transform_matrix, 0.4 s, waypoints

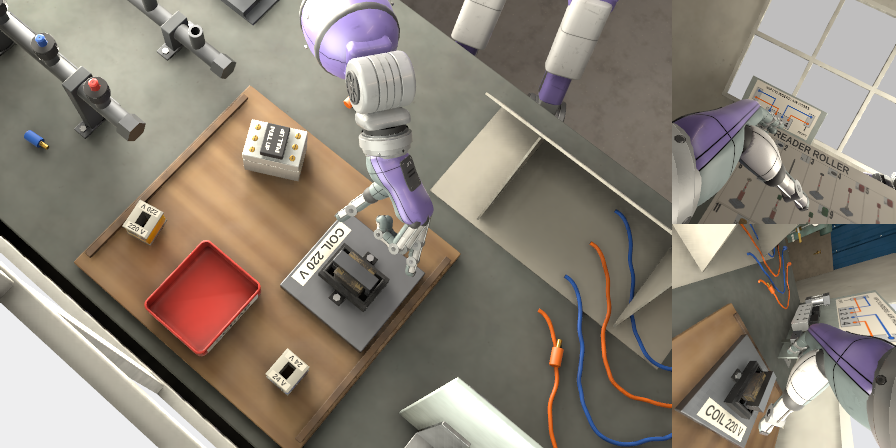R 598 -139 121, 59 -22 -78, 35 94 0, 72, tips 15 -12 123, 15 106 124, 6 44 77, -10 40 72. L 381 303 271, 37 -88 -30, -89 -25 -37, 96, tips 15 12 123, 21 -106 124, 4 -106 125, -13 -107 122. Base. Camera 913 -144 1125, -30 -5 -95, -33 94 5
right matrix: -0.731 0.346 0.589 0.598 0.270 0.938 -0.216 -0.139 -0.627 0.001 -0.779 0.121; gripper: 0.072; thumb: 0.015 -0.012 0.123; index: 0.015 0.106 0.124; middle: 0.006 0.044 0.077; ring: -0.010 0.040 0.072
left matrix: -0.250 -0.893 0.374 0.381 -0.405 -0.254 -0.878 0.303 0.879 -0.371 -0.299 0.271; gripper: 0.096; thumb: 0.015 0.012 0.123; index: 0.021 -0.106 0.124; middle: 0.004 -0.106 0.125; ring: -0.013 -0.107 0.122
base: 0.000 0.000 0.000

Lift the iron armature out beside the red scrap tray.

right matrix: -0.731 0.349 0.587 0.607 0.273 0.937 -0.218 -0.143 -0.626 0.001 -0.780 0.109; gripper: 0.061; thumb: 0.015 -0.005 0.125; index: 0.015 0.098 0.125; middle: 0.006 0.044 0.074; ring: -0.010 0.040 0.066
